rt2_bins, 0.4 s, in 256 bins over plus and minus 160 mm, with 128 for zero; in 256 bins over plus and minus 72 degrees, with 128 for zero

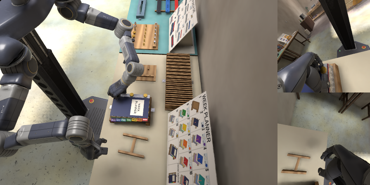R 444 -364 187, 20 54 -82, -28 -77 -57, 29, tips 14 25 124, 23 68 126, 7 69 125, -10 40 66, -22 39 59. L 387 -40 86, 0 0 -100, 84 54 0, 15, tips 18 -26 106, 17 -67 108, 7 -44 73, -10 -40 64, -22 -40 58. Base. Camera 694 -528 956, -19 52 -84, 96 28 -5

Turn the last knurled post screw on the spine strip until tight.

0 128 128 128 128 128 128 179 128 128 128 128 128 128 128 128 128 128 128 128 128 128 128 129 129 128 128 127 208 215 128 128 128 128 128 128 128 128 129 128 129 129 128 128 128 128 128 128
